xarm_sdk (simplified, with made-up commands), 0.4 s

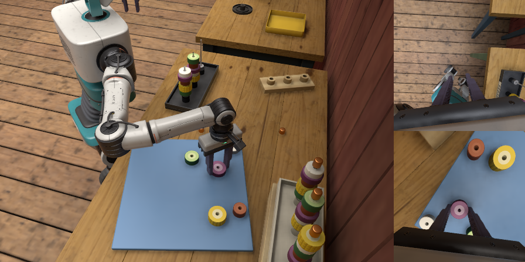R 194 -618 33, 0 0 -100, -99 12 0, 52. L 283 193 239, 1 0 -100, 79 -62 1, 40. Base. Camera -195 -1095 870, 37 57 -73, 84 -54 0
right.set_servo_cartesian([194.5, -618.1, 32.8, -179.8, 0.1, -96.7])
right.set_gripper_position(346)
left.set_servo_cartesian([283.1, 192.7, 239.2, 179.5, -0.4, 51.8])
left.set_gripper_position(268)
base.move(0.0, 0.0, 0.0)

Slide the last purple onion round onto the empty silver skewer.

right.set_servo_cartesian([196.6, -614.9, 57.7, -179.7, 0.1, -96.6])
right.set_gripper_position(331)
base.move(-0.3, 0.0, 0.0)
